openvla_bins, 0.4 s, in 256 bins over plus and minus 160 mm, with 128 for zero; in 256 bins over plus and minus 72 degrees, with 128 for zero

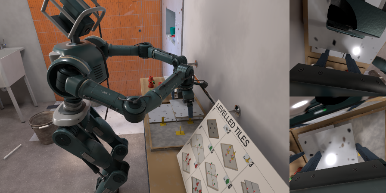R 217 58 1024, 18 82 55, 4 55 -83, 110. L 191 5 1149, 5 87 49, -100 8 -4, 52. Base. Camera 635, -5 -89 -46

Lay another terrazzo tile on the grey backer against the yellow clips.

128 128 128 128 128 128 255 128 128 128 128 128 128 120 130 84 127
